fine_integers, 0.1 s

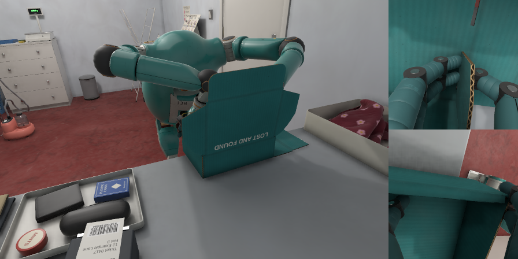R 492 -119 828, -22 -17 -96, -93 -28 26, 116, tips 0 -67 145, 12 67 146, -12 65 147. L 554 108 797, -14 2 -99, -18 98 4, 0, tips 0 18 143, 12 4 144, -12 3 142. Base. Camera 1148 -337 1238, -84 29 -46, 34 94 -4
49222,-11875,82838,23177,-16995,-1130,11591,0,-6715,14511,1151,6689,14624,-1152,6482,14737,55368,10765,79665,2690,-29935,-448,0,0,1773,14327,1151,367,14364,-1151,301,14234,0,0,0

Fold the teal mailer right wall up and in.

49070,-12125,80744,22703,-16501,-1614,11241,0,-6510,14566,1152,6622,14664,-1151,6401,14778,55321,10983,77722,2655,-29829,-311,0,0,332,13874,1152,1222,13910,-1151,1042,13985,3,-5,-1
